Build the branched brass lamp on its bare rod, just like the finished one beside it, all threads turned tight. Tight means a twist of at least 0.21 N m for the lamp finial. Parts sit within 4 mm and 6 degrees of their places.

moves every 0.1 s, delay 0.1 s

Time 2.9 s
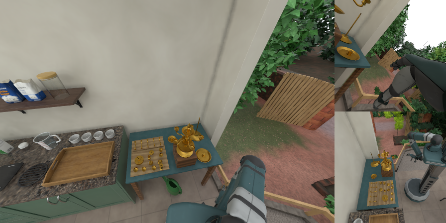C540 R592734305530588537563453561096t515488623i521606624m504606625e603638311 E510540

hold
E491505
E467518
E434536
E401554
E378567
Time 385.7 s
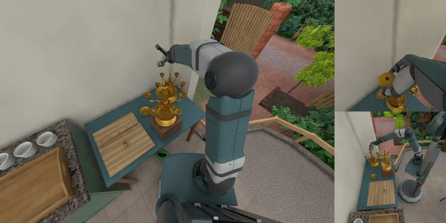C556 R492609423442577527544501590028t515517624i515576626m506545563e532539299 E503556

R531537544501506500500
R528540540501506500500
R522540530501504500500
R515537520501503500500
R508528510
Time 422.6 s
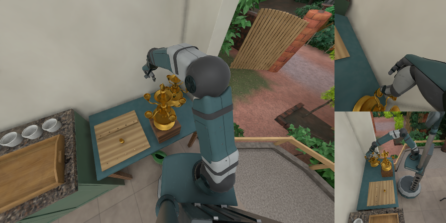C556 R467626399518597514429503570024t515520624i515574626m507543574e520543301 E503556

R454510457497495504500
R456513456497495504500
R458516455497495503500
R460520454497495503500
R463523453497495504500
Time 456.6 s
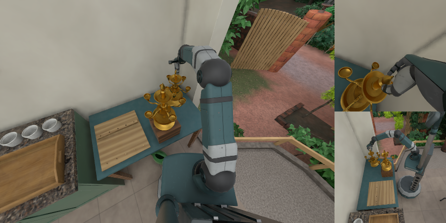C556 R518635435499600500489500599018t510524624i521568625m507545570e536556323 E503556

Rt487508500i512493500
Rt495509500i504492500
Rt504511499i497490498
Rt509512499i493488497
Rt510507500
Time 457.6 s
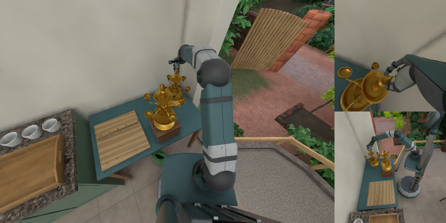C556 R518635435499600500489500599006t504532624i526561625m507545570e536556323 E503556

Rt512509497i494491496
Rt511510497i495490497
Rt510511497
Rt505499500i497500500
Rt503496500i499503500
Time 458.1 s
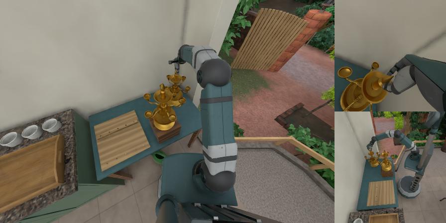C556 R518635435499600500489500599011t513529624i516565626m507545570e535556323 E503556

Rt501495500i499504500
Rt498497500i503503500
Rt491500500i508500500
Rt486504500i513496500
Rt485507500i513493500
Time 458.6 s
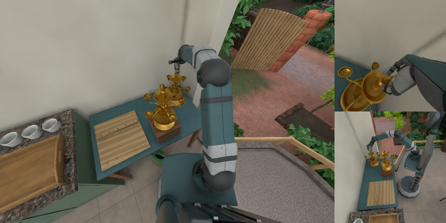C556 R518635435499600500489500599016t507525625i524568626m507545570e536556323 E503556

Rt492508499i508492499
Rt501510499i500491498
Rt508512499i494489497
Rt509511499i493489497
Rt510506500i495492498
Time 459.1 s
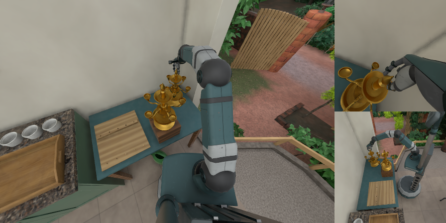C556 R518635435499600500489500599002t501535624i529559625m507545570e536556323 E503556

Rt510506499i495492497
R501501500t511506499i495492497
Rt511507498i494492497
Rt512507497i493492496
Rt512508497i493491496
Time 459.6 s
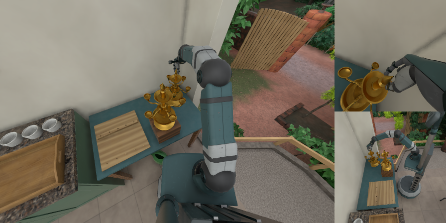C556 R518635435499600500489499599007t506531624i524562626m507545570e536556323 E503556

Rt512509497i494490496
Rt510511497i495489497
Ri497489497
Rt503498500i498502500
Rt501495500i500505500
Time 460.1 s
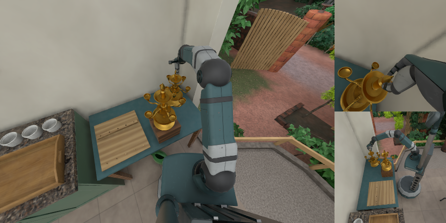C556 R518635435499600500489499599011t515528624i515565625m507545570e535556323 E503556

Rt499495500i502504500
Rt493498500i506502500
Rt487502500i511498500
Rt485507500i514494500
Rt489508500i510492500
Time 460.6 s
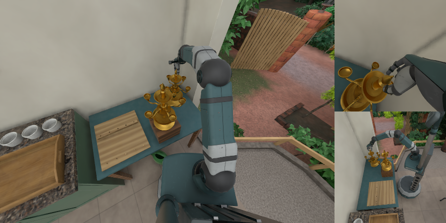C556 R518635435499600500489500599015t503526625i527567626m507545570e536557323 E503556

Rt497509499i503491499
Rt505511499i496489498
Rt510512499i494488497
Rt510507499i494491497
Rt510506499
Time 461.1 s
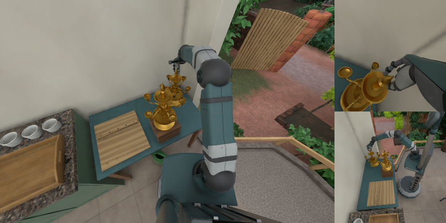C556 R518635435499600500489500599002t502535624i529559626m507545570e536557323 E503556

Rt510505499i494492497
Rt511506498i494492496
Rt511507498i493492496
Rt512508497i493491496
Rt512509497i494490496
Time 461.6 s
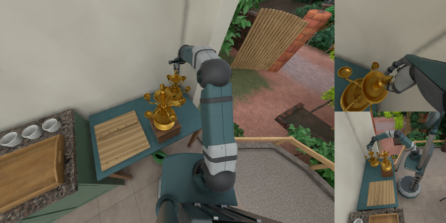C556 R518635435499600500489500599009t507530624i522563626m507545570e536557323 E503556

Ri495489497
Rt509511497
Rt504499500i497501500
Rt502496500i499504500
Rt501495500i500505500
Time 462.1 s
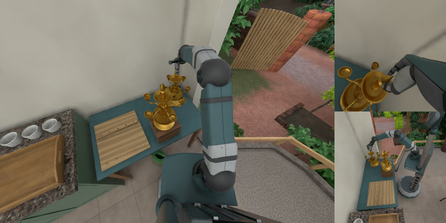C556 R518635435499600500489500599013t514527624i516566626m507545570e535557323 E503556

Rt497497500i504503500
Rt490501500i510499500
Rt485505500i514495500
R500500500t486508499i513492499
Rt494509499i506492499
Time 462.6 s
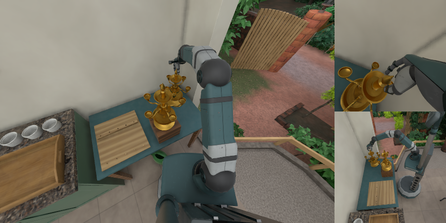C556 R518635435499600500489500599014t503527624i528566626m507545570e536557323 E503556

Rt502510499i498490498
Rt508512499i493488497
Rt510507500
Ri494492498
Rt510506499
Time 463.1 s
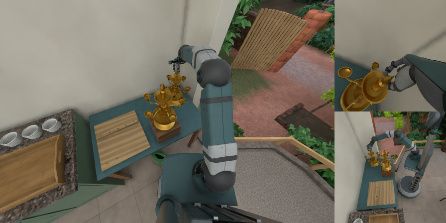C556 R518635435499600500489500599002t502534624i529559625m507545570e536557323 E503556

Rt510506499i494492497
Rt511507498i494492496
Rt512507498i493492496
Rt512509497i493491496
Rt512510497i494490497
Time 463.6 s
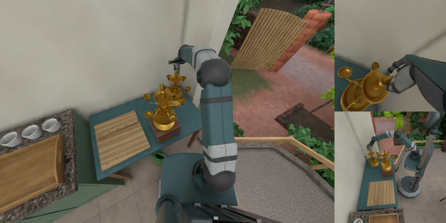C556 R518635435499600500489500599009t508530624i521564626m507545570e535557323 E503556

Ri496489497
Rt505499500i497500500
Rt502497500i498502500
Rt501495499i499504499
Rt499497499i502503499
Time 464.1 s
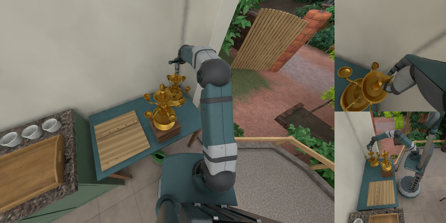C556 R518635435499600500489500599014t514526624i515566626m507545570e536557323 E503556

Rt493499500i508501500
Rt487503500i513497500
Rt485507500i513493500
Rt490508500i508492500
Rt499510500i501492499
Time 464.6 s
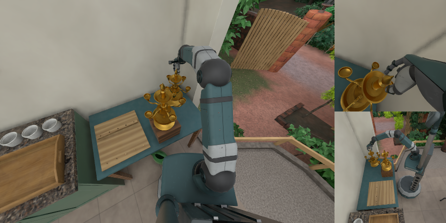C556 R518635435499600500489500599009t499529624i531563625m507545570e536557323 E503556

Rt507512499i496489498
Rt510512499i494488497
Rt510506500i495491498
Rt510506499i494492497
Rt510506499i493492497
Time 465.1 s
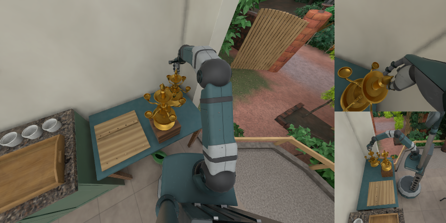C556 R518635435499600500489500599002t502535624i529559626m507545570e536557323 E503556

Rt511506498i493492496
Rt511507498i493492496
Rt512508497i494491496
Rt512510497i494490496
Rt511511497
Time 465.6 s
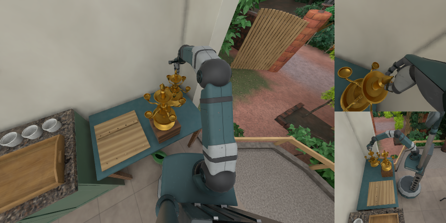C556 R518635435499600500489500599009t508530624i521564626m507545570e535557323 E503556

Ri497489497
Rt504498500i498501500
Rt502495500i499504500
Ri500504499
Rt495498499i505502499
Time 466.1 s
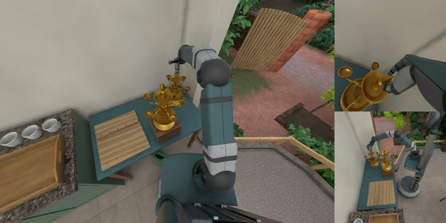C556 R518635435499600500489500599015t515526625i515567626m507545570e536557323 E503556

Rt489502499i511499500
Rt485506499i514495500
Rt487507500i512493500
Rt495508500i504492499
Rt504510500i497490499
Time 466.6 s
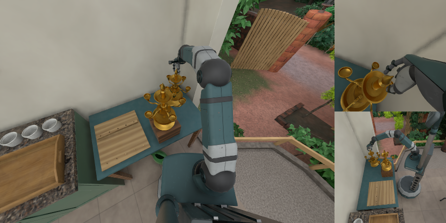C556 R518635435499600500489500599007t498531624i531562625m507545570e536557323 E503556

Rt509512499i493488497
Rt510507500i494491498
Rt510506499
Rt510506499i495492497
Rt510506498i494492496
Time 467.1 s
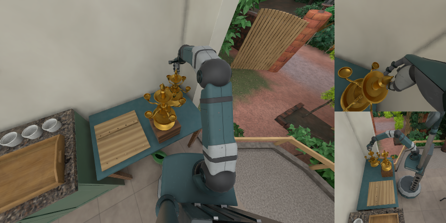C556 R518635435499600500489500599004t503533624i528560626m507545570e535557323 E503556

Rt511507498i493492496
Rt512508497i493492496
Rt512509497i494491497
Rt511510497i495490497
Rt510511497
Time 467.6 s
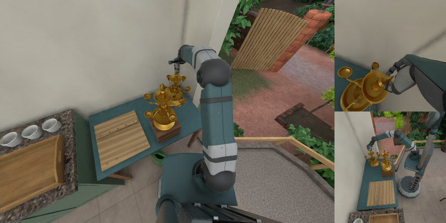C556 R518635435499600500489500599010t510529624i519564625m507545570e535557323 E503556

Rt504499500i497500500
Rt502497500i499503500
Rt501495500i500504500
Rt498497500i503503500
Rt491500500i508500500
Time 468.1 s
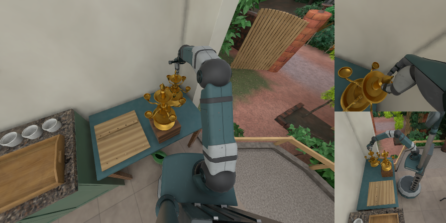C556 R518635435499600500489500599017t515524624i516568626m507545570e536557323 E503556

Rt486504500i513496500
Rt485507500i513493500
Rt492508499i508492499
Rt501510499i500491498
Rt508512499i495489497
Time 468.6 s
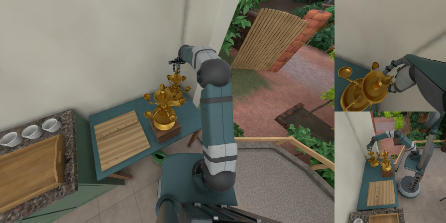C556 R518635435499600500489500599007t499531624i531561625m507545570e536557323 E503556

Rt509511499i493489497
Rt509506500i494492498
Rt510506499
Rt511506499i495492497
Rt511506498i494492496
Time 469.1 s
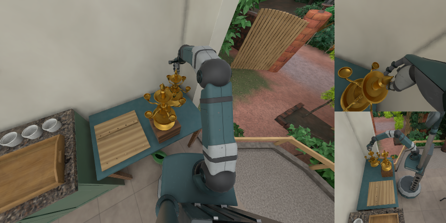C556 R518635435499600500489500599004t503534624i528560626m507545570e536557323 E503556

Rt512507497i493492496
Rt512508497i493491496
Rt511510497i494490497
Rt510511497i496489497
Ri497489497
